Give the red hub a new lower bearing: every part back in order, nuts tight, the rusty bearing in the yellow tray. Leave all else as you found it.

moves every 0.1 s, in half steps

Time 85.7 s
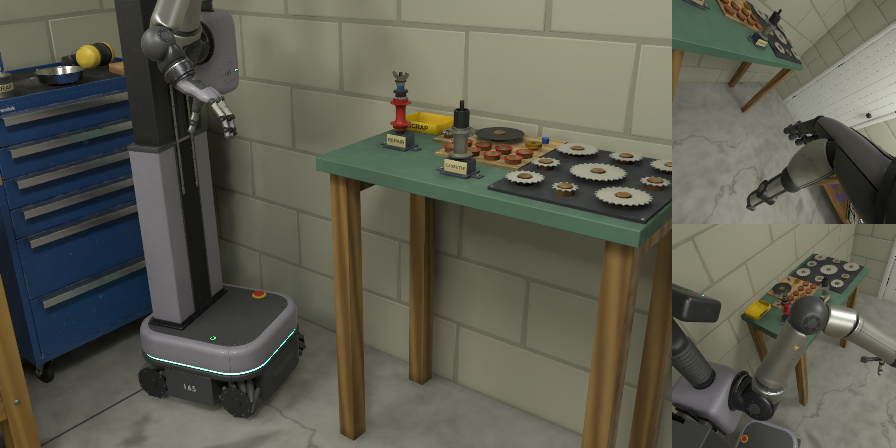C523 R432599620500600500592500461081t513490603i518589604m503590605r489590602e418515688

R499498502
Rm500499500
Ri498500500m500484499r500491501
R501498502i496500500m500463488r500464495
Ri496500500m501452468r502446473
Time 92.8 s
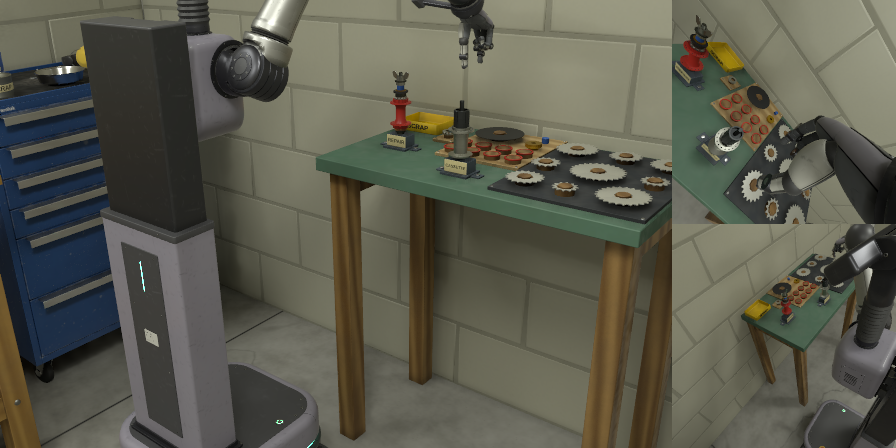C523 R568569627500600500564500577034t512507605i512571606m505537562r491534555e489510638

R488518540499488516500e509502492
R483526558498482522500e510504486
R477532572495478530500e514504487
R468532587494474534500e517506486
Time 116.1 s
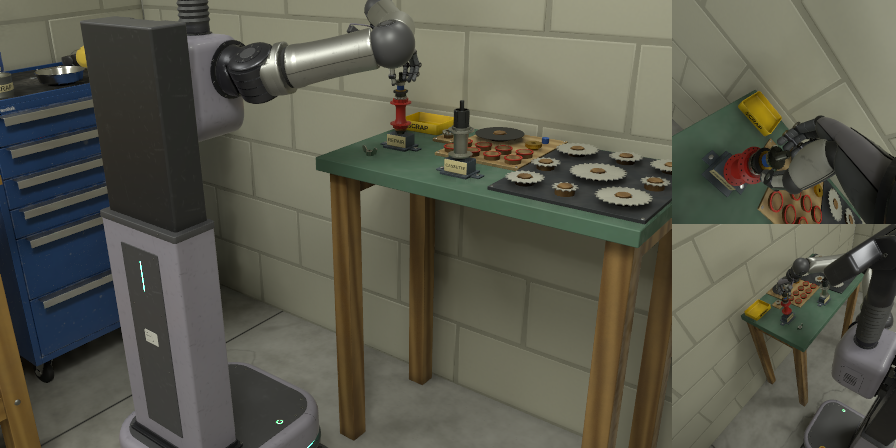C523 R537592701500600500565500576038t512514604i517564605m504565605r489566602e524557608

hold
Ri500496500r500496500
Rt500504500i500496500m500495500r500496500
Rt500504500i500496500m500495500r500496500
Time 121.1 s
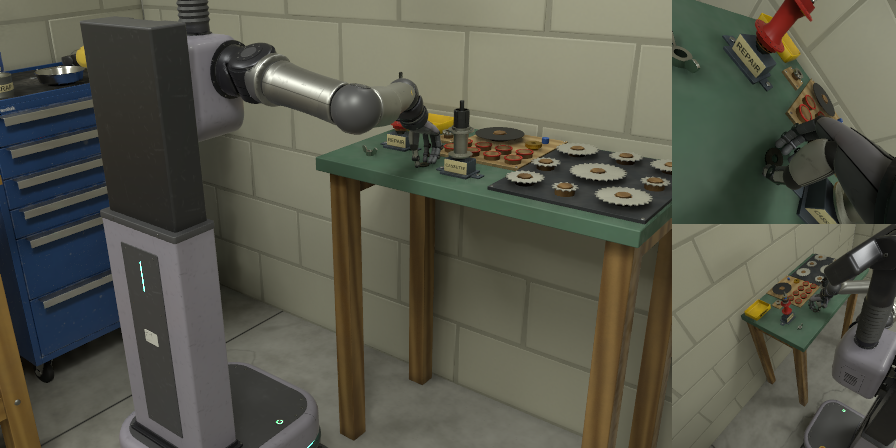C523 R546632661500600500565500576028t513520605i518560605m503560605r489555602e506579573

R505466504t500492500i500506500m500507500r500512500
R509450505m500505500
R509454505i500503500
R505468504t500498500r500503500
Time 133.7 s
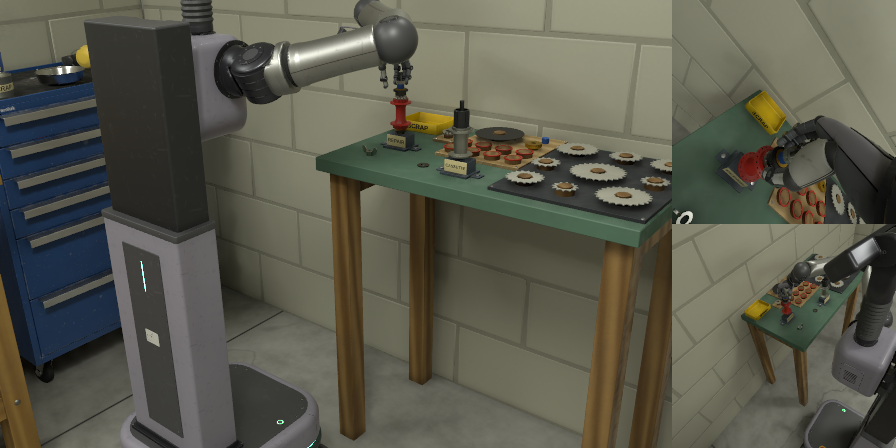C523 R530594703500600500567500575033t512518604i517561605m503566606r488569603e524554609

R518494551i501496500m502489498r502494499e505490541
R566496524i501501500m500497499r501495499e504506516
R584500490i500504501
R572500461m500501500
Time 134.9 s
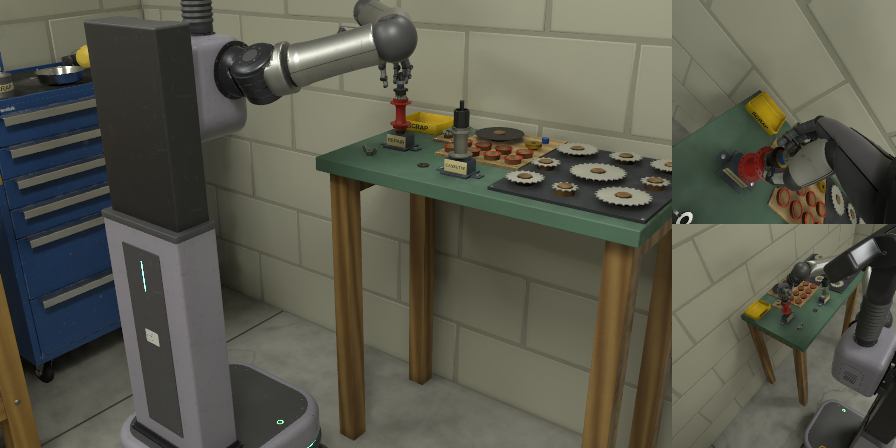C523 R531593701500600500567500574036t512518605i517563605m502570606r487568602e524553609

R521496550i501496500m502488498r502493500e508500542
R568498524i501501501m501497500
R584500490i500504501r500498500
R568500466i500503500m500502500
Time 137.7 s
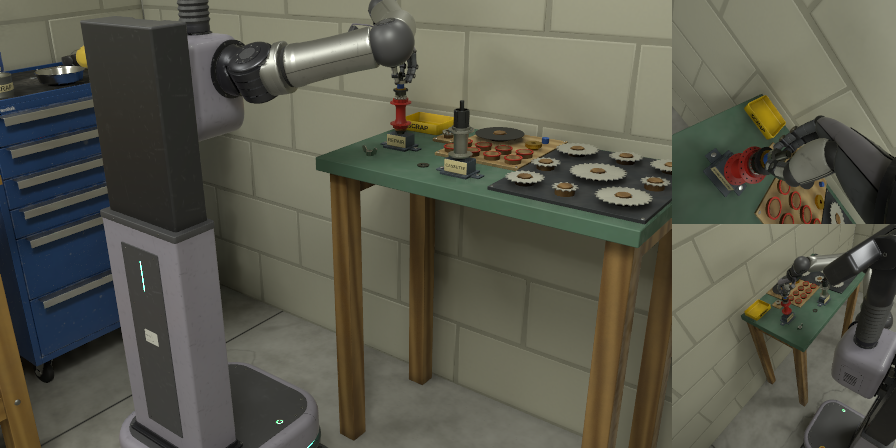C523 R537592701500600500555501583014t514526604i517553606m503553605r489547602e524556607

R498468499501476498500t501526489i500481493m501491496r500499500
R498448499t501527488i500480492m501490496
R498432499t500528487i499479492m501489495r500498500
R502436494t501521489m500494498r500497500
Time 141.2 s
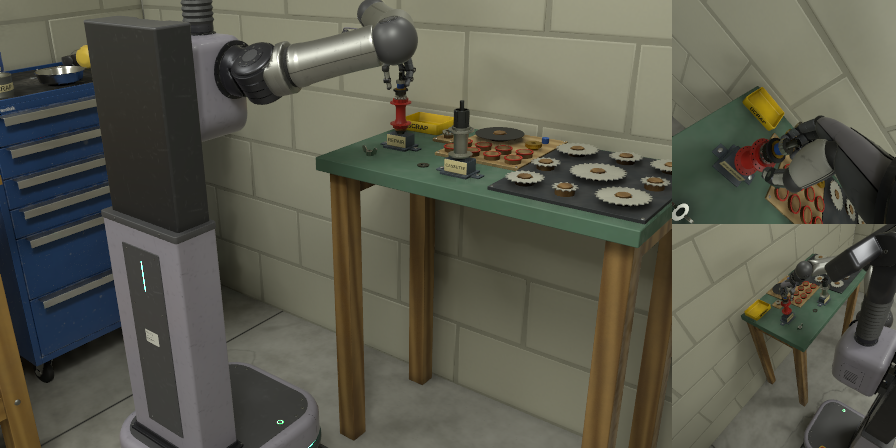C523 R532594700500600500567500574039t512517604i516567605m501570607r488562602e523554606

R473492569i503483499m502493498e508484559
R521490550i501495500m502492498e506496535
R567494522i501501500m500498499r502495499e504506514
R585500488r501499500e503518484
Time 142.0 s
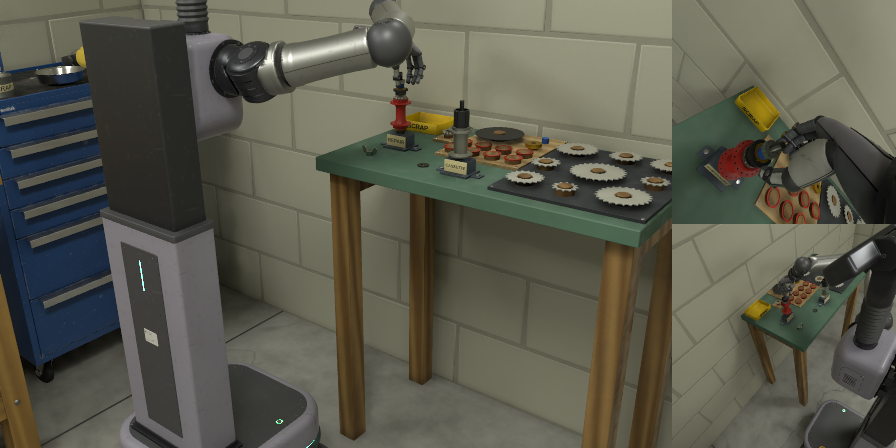C523 R540593699500600500566500575033t516516604i518561605m503561605r490561602e523556605

R436500485t496502500
R426498532i500499500
R425498555t501500500i501492500
R445498565i504484500
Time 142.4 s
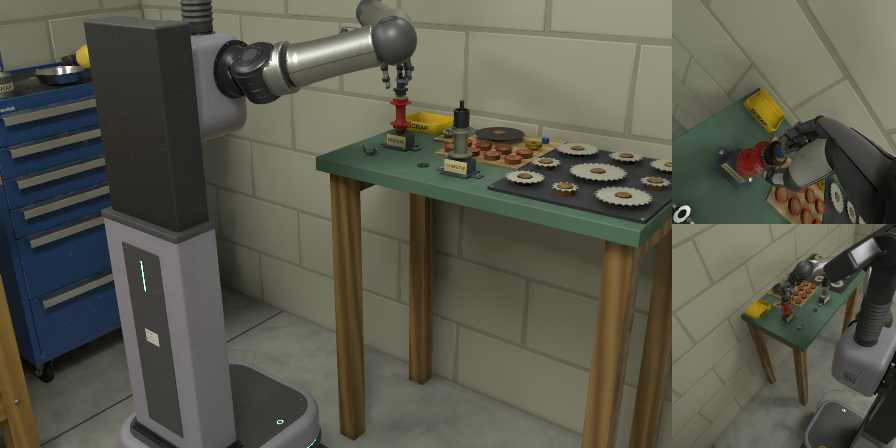C523 R532594699500600500567500574039t512518604i516569606m501570607r490561602e523554606

R479496563i501488499m502490498
R528496546i500498499r502493499
R573498522i500502500m500499499
R584500490r500499500e503520488
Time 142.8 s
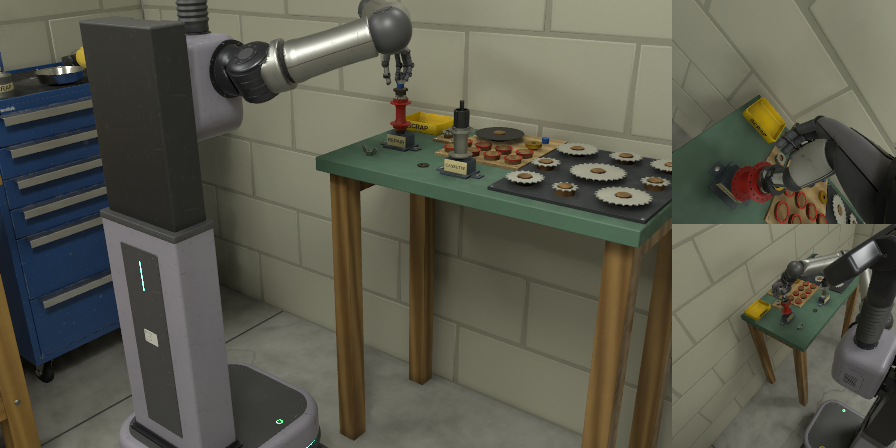C523 R533593707500600500566500575029t513518604i517559605m503560605r490561602e524551614

R566498467m500501500
R518496461r500501500
R482496463
R474496474t486501500
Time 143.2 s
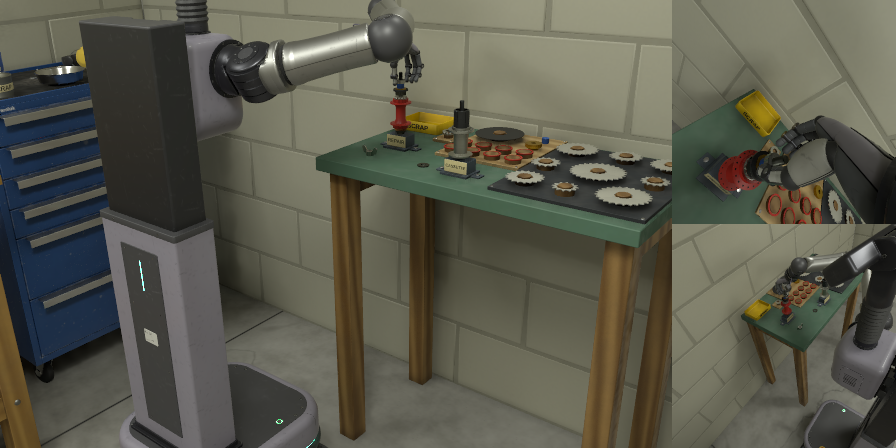C523 R539593702500600500566500575032t516516605i518561605m503561605r490562602e524554609

Rt489503499
R488496499t497501500
Rt501500500
hold
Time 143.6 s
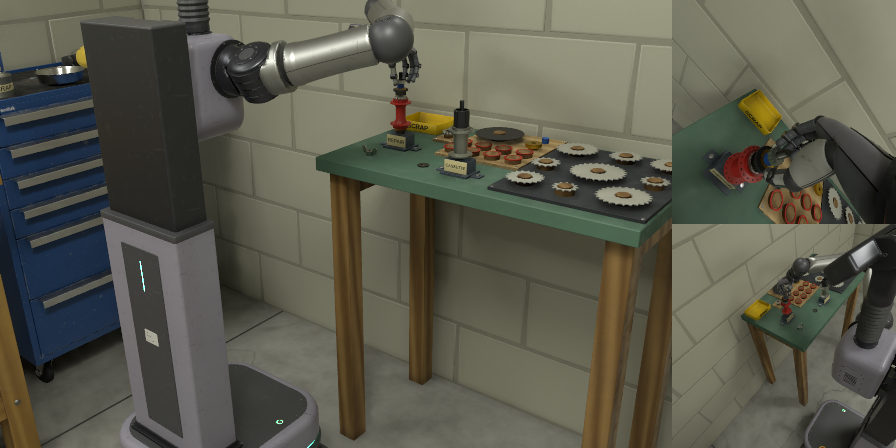C523 R537592701500600500566500575031t511518604i518561605m503561605r490562602e524554607

hold
hold
Rt501505500i500495500m500496500r500495500
hold
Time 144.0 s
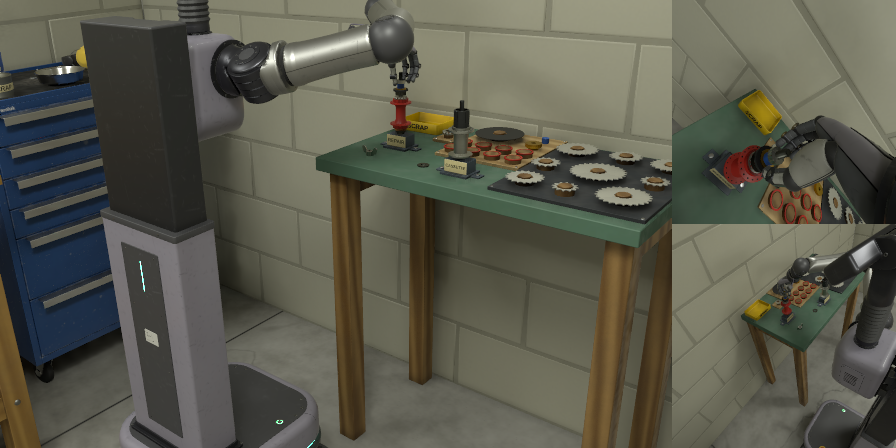C523 R537592701500600500566500575027t512520604i518559605m503560605r490560602e524554607

Rm500496500r500495500
R498498501t500504500i500495500m500495500r500495500
Rt500504500i500495500r500495500
Ri499500500m500495500r500495500
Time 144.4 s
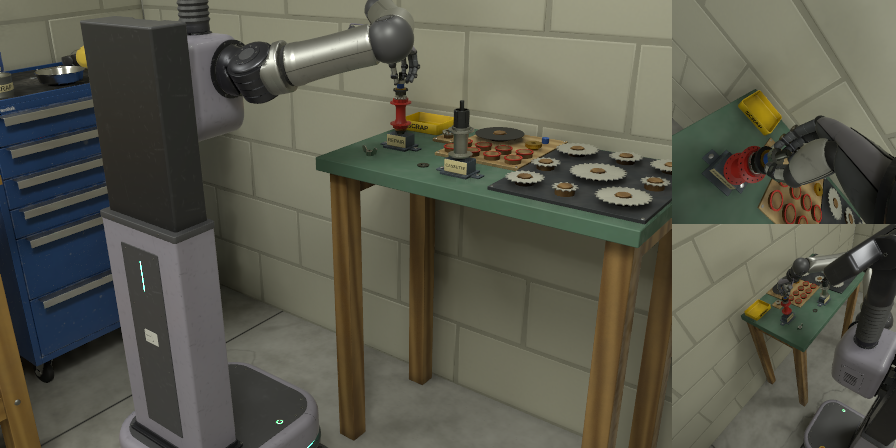C523 R537592701500600500566500575019t513524604i518555606m503555605r490554602e524554608

Rt500499500i500501500m500495500r500495500
Rm500495500r500495500
Rt501511497i500491498m500498499
Rt502520493i499486496m501496497
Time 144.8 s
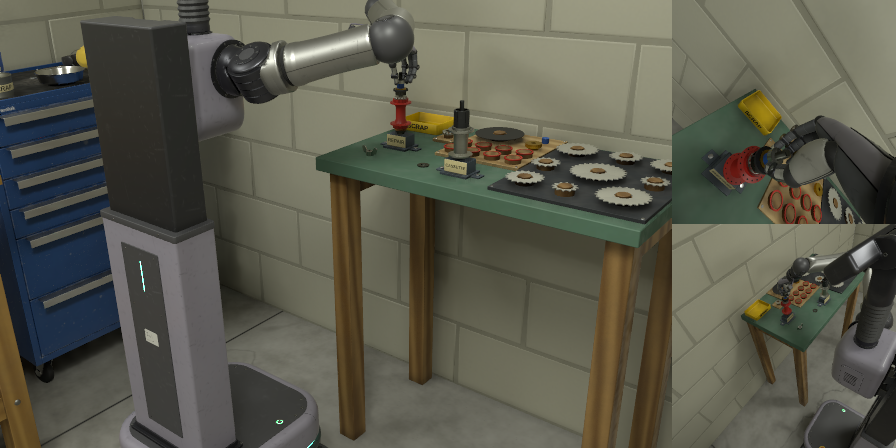C523 R537592701500600500566500575016t513525604i518555605m503552605r490548602e524554608

R496498501500494500500t501514496i500490497m501498498
R496496501500482500500t501515495i500489497m500496498
R498492501500472500500t502518494i500487496m500494498
R498490499501466498500t503520493i499486495
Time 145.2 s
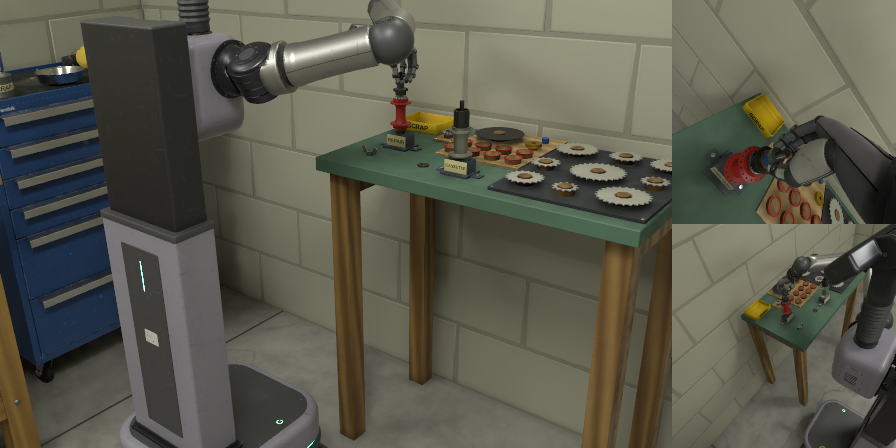C523 R537592701500600500557500582014t511526604i519554606m503552605r490548602e524555607

R498478501501472498500t504520492m501493497
R498462499500482500500t505521492i498485495
R498446501500492500500t505522492
R498438501i499484494m500493497
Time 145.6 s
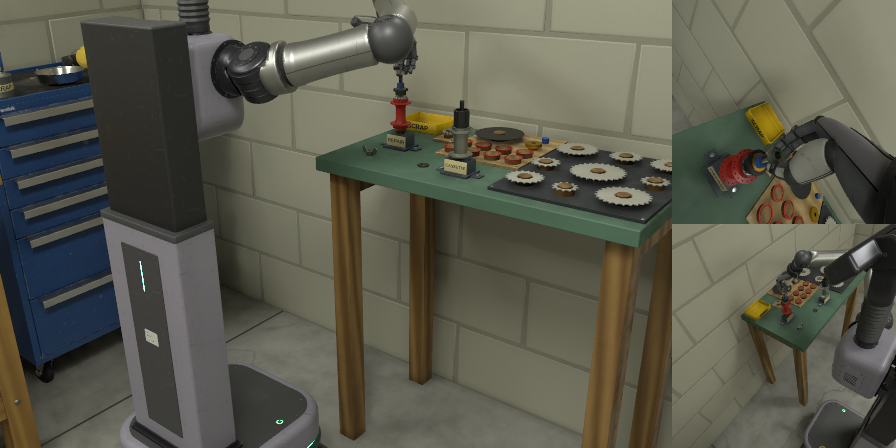C523 R537586701500600500548500587014t513527604i517555606m504552605r490548602e523554606

R502448478500504500500t504523491
R512464439500510500500i499483494
R521482400500518500500t503524490
R525492380500520500500i499482494
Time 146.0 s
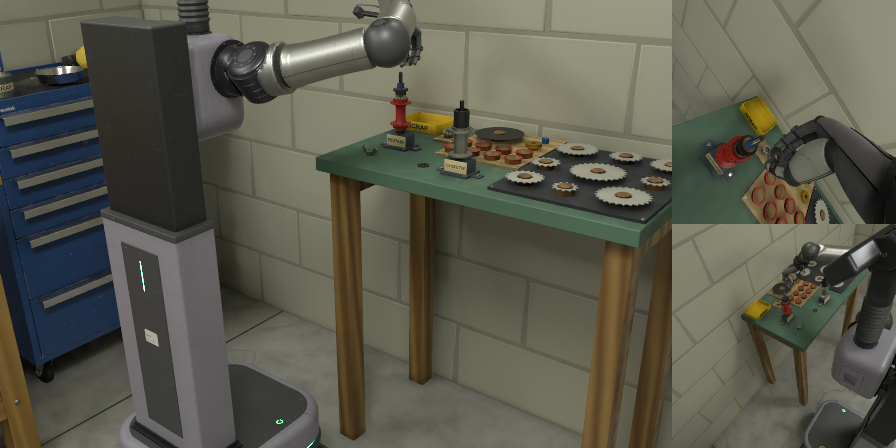C523 R540580690500600500554500584014t513527604i517555606m503552605r490548602e522555600

R524502376500522500500t503526489i500481493
R524514378498524499500t504527487i500479492m501492497
R524538392498522499500
R519568414
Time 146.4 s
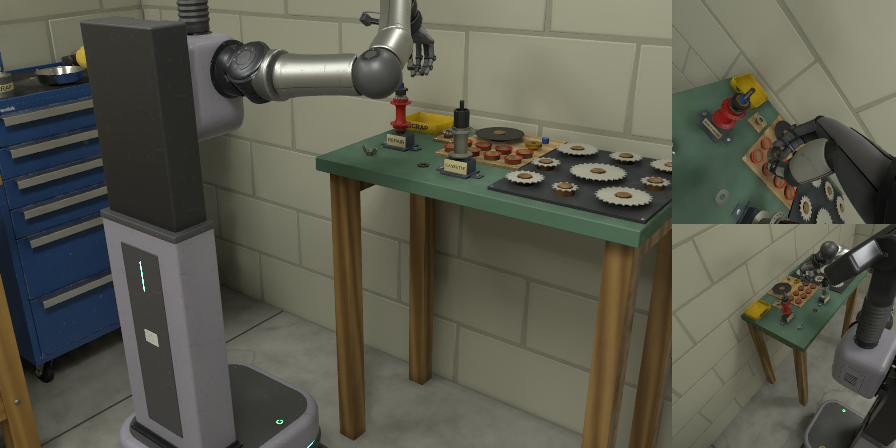C523 R544582672500600500563499577013t512528604i520554606m504552605r490548602e516566585

R516596440
R511616464
R506624479
R505626485
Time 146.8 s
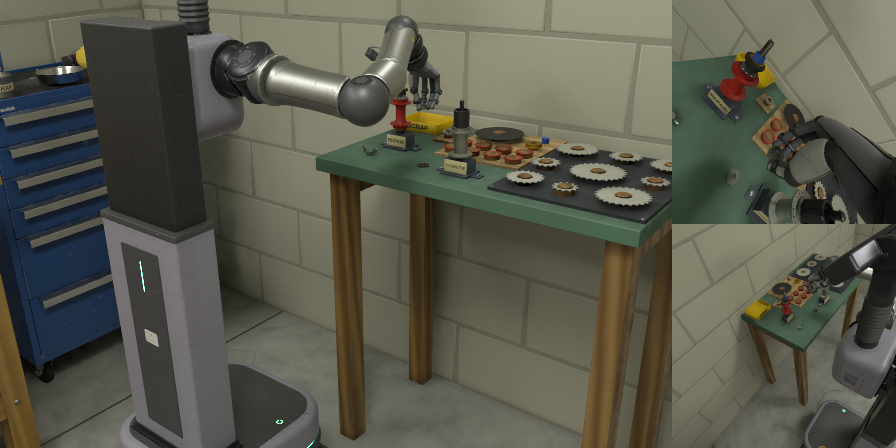C523 R546603664500600500565500576013t512528603i521554606m504553605r490548602e510577577

R504628487e472518473
R504628487e478510481
R503616490t507526488i496479491m500491496e486504485
R502596492e492506493
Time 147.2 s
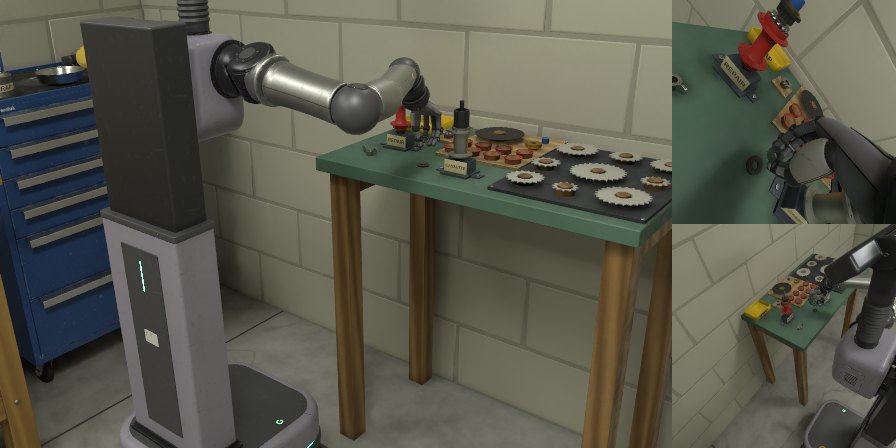C523 R547624661500600500565500576013t513528604i520554606m504552605r490548602e506579574

R501572496
R501548498
R498528501
R498514501
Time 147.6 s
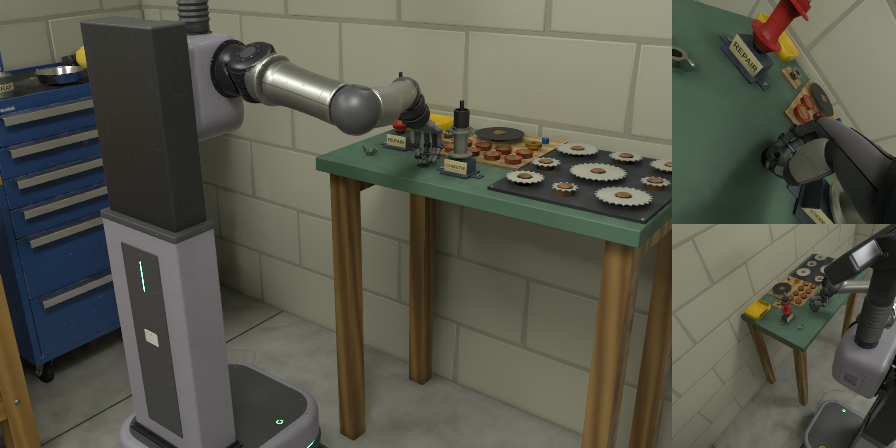C523 R547632661500600500565500576013t515528604i520555606m504551605r490548602e506580573

hold
Rm500493498
hold
hold
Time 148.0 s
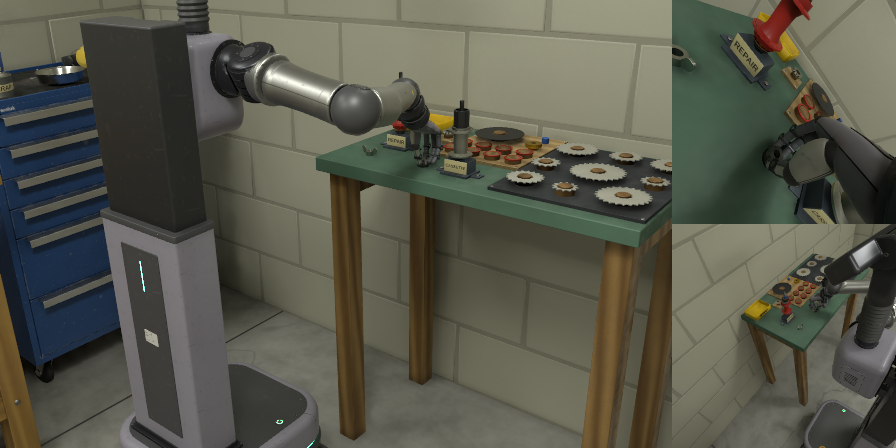C523 R547632661500600500565500576013t515528604i520555606m503551605r490548602e506580573

R499500502500502500500t502514495i498489496m500497498
Rt499500500i500499500m500500499
Rt500499500i500501500m500502500r500502500
Rt500497500i501502500m500503500r500503500
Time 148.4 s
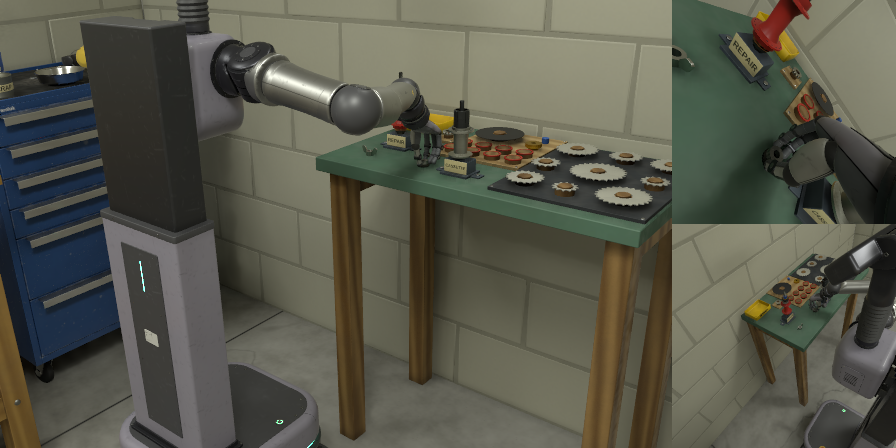C523 R547632661500600500566500575017t515525604i520557606m503552605r490549602e506580574

R498494499t500497500i500503500m500504500r500505500
R499484504t499492500i500507499m500509500r500512500
R501454517t499485500i499514499m500516500r500518500
R502426536500498500500t498486500i499511499
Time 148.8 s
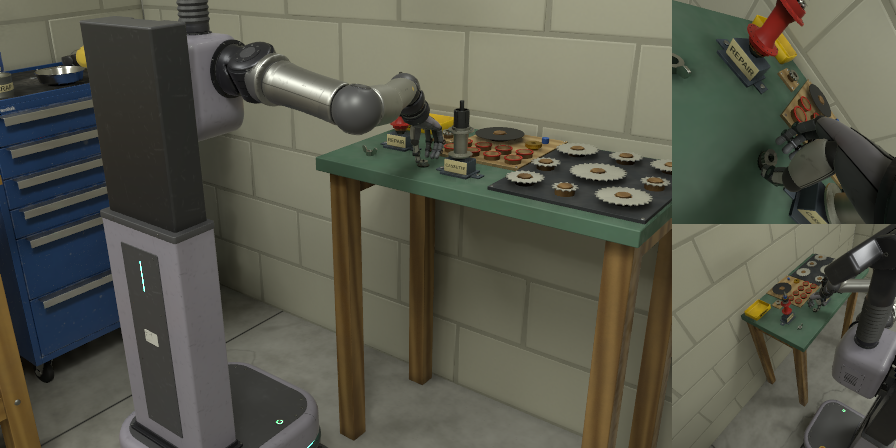C523 R548628662500600500566500575037t514515604i519566605m503564605r490563602e506580574

R503408561i498507500m500509501r500511500
R503406580
R504406591
R503408597
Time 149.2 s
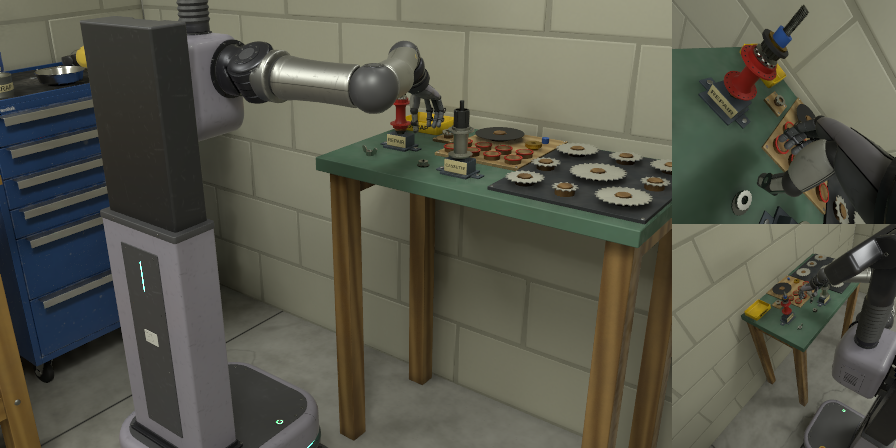C523 R548613675500600500565500576049t513509604i518570606m503570606r490570602e514572582

R496412599
R484422597
R470442589
R458460577
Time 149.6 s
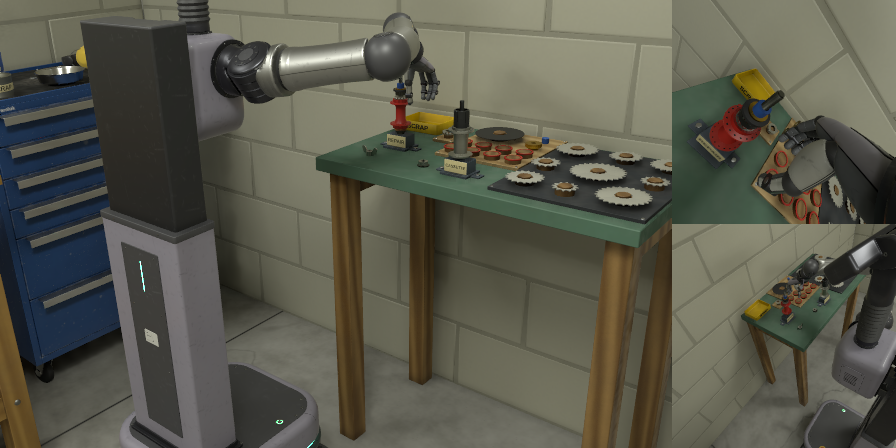C523 R546601691500600500565500576049t513509604i518570606m503570606r490570602e521561597

R449476568
R447488559
R456494543
R469498526
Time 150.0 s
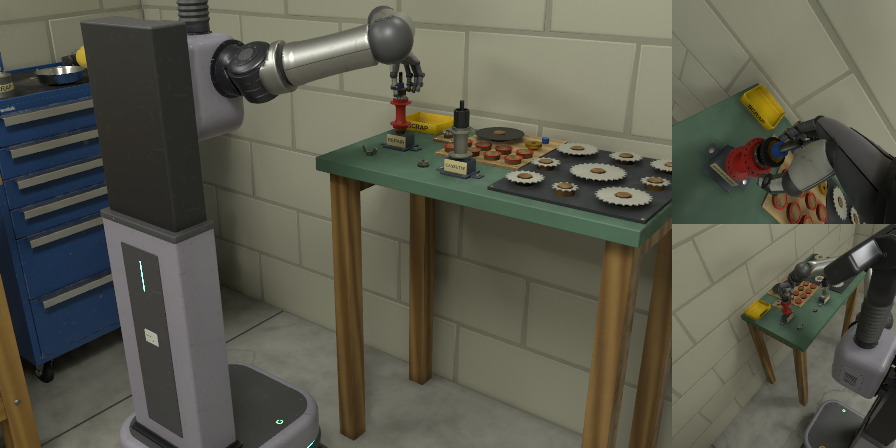C523 R539599700500600500565500576049t513509604i518570606m503570606r490570602e523554606

hold
hold
hold
hold
Rt500507501i500495500m500495500r500495500
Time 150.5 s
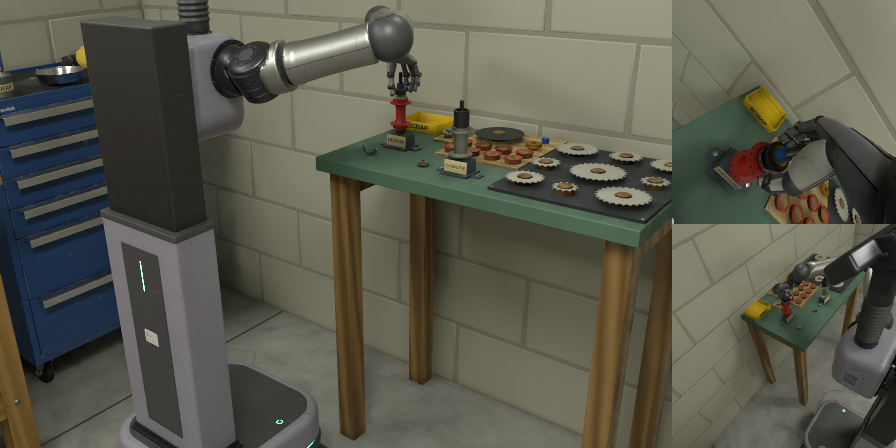C523 R537599701500600500565500576049t513509604i518570606m503570606r490570602e523554607

hold
Rt500506500m500495500r500495500
Rt500504500i500495500m500494500r500495500
Rt500504500i500495500m500494500r500495500
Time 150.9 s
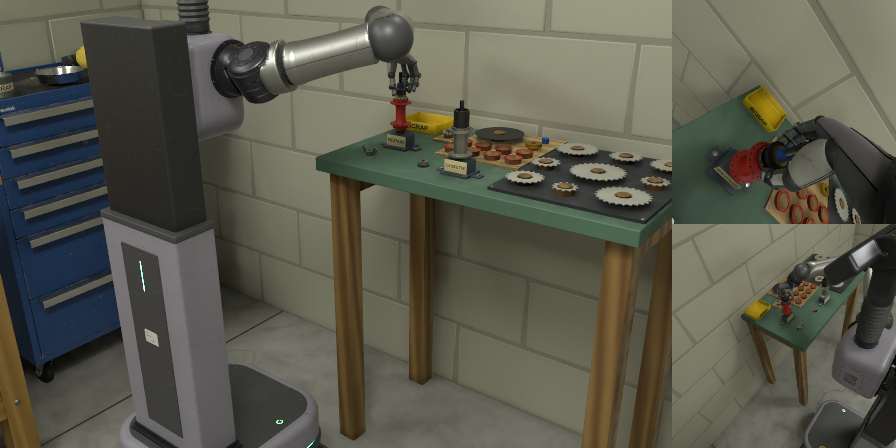C523 R537599701500600500565500576035t513516605i518564606m503563606r490564602e523554607

Rt500504500i500494500m500494500r500495500
Rt500504500i500494500m500494500r500495500
Rt500503499i500498499m500498499r500494500
Rt500510498i500495499m500498499
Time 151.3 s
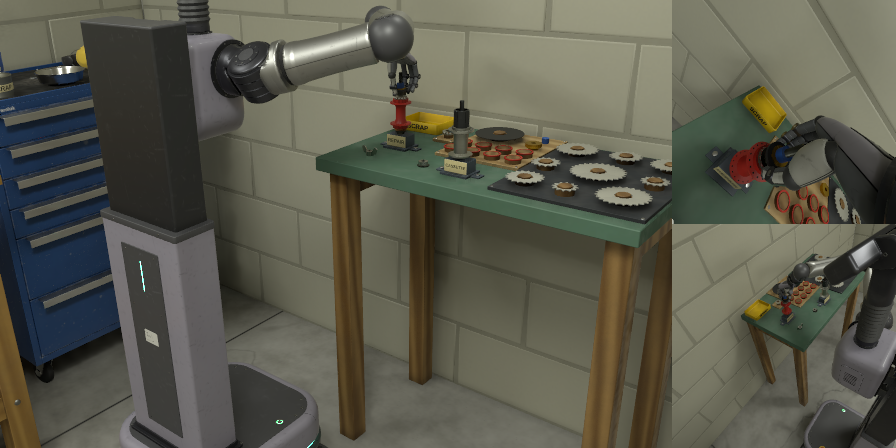C523 R537599701500600500565500576029t513518605i518561605m503559606r490557602e523554607

Rt501517496i500491498m500497498
R498494501t501514496i500492498
R499486502t500508498i500494499m500496499r500498500
R499464502t500509498i499494499r500497500e499498502
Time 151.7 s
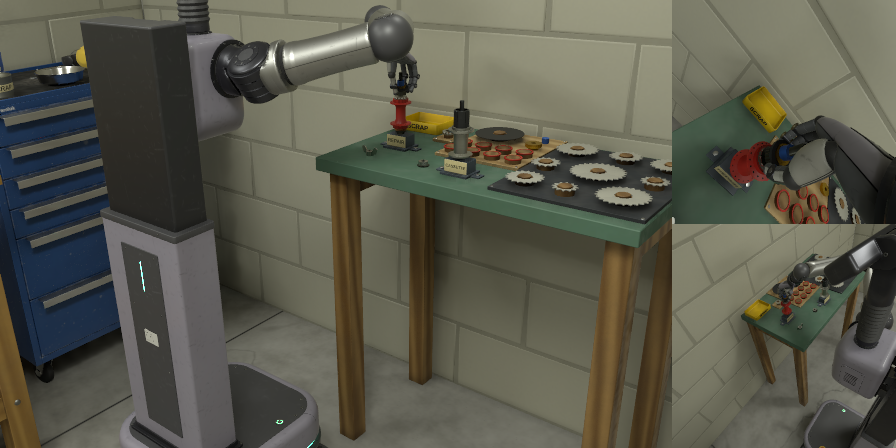C523 R537598701500600500565500576024t513522604i518558605m503557605r490555602e523554607

R499434502t500511497i499493498m501496499r500498500
R498410501t501514496i499493498
R499396502t501516496m500498500
R504408480i500494499m500498500
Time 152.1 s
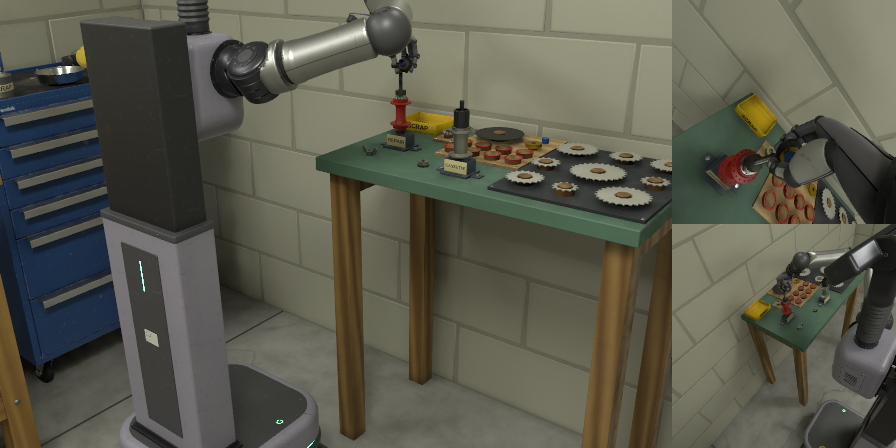C523 R537584701500600500565500576007t514533601i517552603m504553604r490553602e523551608

R512438439t501508498i500496500m500497500r500498500
R519470401t500505499i500495500m500496500r500496500
R524488382t499493504i500501502m500498501r500495500
R517496413i500501502m500498501r500495500
